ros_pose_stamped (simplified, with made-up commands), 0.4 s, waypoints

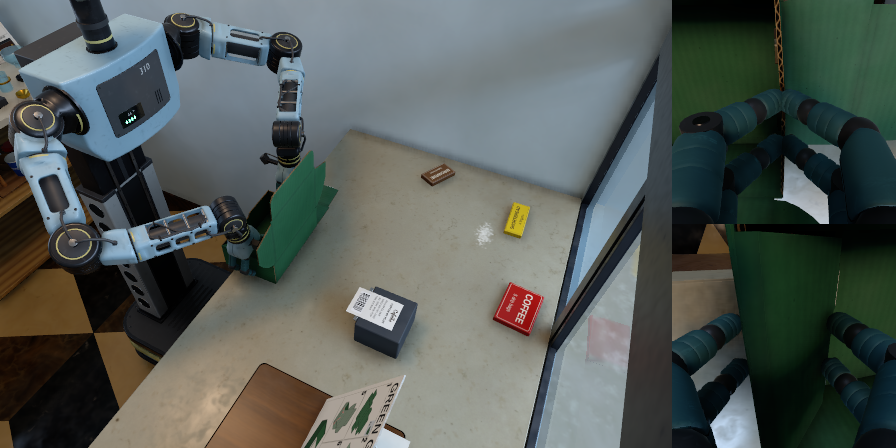R 453 -80 36, 0 24 -97, -1 97 24, 56, tips 18 -36 131, 19 37 131, -19 36 131, -19 -34 131. L 451 132 77, 0 0 -100, 0 100 0, 0, tips 18 4 130, 19 -7 130, -19 -6 130, -19 4 130. Base. Camera 1007 -689 1024, -31 61 -73, 89 46 0
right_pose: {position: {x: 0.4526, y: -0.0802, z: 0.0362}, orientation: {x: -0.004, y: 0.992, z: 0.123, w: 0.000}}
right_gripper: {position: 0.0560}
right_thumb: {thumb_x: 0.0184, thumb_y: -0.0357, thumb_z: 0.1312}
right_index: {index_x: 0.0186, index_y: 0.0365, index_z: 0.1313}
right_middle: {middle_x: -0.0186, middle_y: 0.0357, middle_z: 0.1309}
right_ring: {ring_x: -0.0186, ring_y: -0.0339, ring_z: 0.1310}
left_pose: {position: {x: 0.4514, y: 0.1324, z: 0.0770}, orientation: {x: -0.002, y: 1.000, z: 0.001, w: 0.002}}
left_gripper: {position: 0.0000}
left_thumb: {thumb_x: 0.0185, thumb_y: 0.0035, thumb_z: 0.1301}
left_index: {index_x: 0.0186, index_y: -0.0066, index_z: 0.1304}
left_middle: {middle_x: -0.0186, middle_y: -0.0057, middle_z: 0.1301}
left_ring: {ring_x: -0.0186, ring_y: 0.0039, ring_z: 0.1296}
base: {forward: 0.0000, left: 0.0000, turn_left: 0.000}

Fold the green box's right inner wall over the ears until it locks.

right_pose: {position: {x: 0.4533, y: -0.0844, z: 0.0302}, orientation: {x: -0.001, y: 0.999, z: 0.044, w: 0.001}}
right_gripper: {position: 0.0352}
right_thumb: {thumb_x: 0.0184, thumb_y: -0.0248, thumb_z: 0.1295}
right_index: {index_x: 0.0186, index_y: 0.0243, index_z: 0.1297}
right_middle: {middle_x: -0.0186, middle_y: 0.0217, middle_z: 0.1294}
right_ring: {ring_x: -0.0186, ring_y: -0.0196, ring_z: 0.1286}
left_pose: {position: {x: 0.4517, y: 0.1326, z: 0.0746}, orientation: {x: -0.002, y: 1.000, z: 0.001, w: 0.001}}
left_gripper: {position: 0.0005}
left_thumb: {thumb_x: 0.0185, thumb_y: -0.0009, thumb_z: 0.1282}
left_index: {index_x: 0.0186, index_y: 0.0003, index_z: 0.1275}
left_middle: {middle_x: -0.0186, middle_y: -0.0002, middle_z: 0.1273}
left_ring: {ring_x: -0.0186, ring_y: -0.0021, ring_z: 0.1270}
base: {forward: 0.0001, left: 0.0000, turn_left: 0.000}
